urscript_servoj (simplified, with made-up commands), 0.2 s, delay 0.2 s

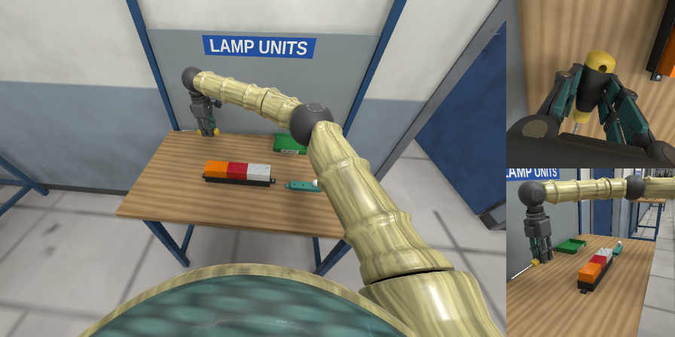R joints 91 -9 89 53 -91 -94 -19, 834 287 129, 0 -8 -100, -99 15 -1, 34. Torso joints 668. Camera 130 9 656, 68 7 -73, 10 -99 0
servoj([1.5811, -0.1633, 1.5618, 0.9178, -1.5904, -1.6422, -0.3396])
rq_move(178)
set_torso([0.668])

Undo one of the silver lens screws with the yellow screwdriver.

servoj([1.6232, -0.1433, 1.5068, 0.9693, -1.6644, -1.6334, -1.0353])
rq_move(189)
